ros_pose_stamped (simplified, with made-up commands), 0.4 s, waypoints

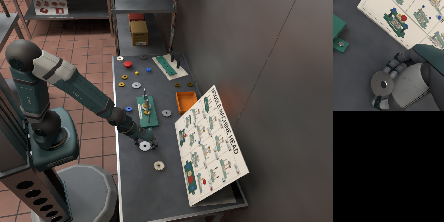R 422 -208 14, 0 0 -100, 85 -53 0, 45, tips 15 16 124, 24 76 125, 7 76 125. Base. Camera 193 -738 883, 36 58 -73, 89 -46 7
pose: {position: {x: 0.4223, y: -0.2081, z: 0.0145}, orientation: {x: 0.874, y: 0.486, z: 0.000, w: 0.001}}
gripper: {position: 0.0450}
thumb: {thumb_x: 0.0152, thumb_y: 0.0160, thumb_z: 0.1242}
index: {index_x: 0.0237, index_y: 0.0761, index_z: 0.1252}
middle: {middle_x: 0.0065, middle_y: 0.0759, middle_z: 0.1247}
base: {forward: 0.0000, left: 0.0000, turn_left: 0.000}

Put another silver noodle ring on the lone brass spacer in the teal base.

pose: {position: {x: 0.4225, y: -0.2083, z: 0.0211}, orientation: {x: 0.874, y: 0.486, z: 0.000, w: 0.001}}
gripper: {position: 0.0303}
thumb: {thumb_x: 0.0162, thumb_y: 0.0316, thumb_z: 0.1223}
index: {index_x: 0.0227, index_y: 0.0671, index_z: 0.1242}
middle: {middle_x: 0.0065, middle_y: 0.0678, middle_z: 0.1237}
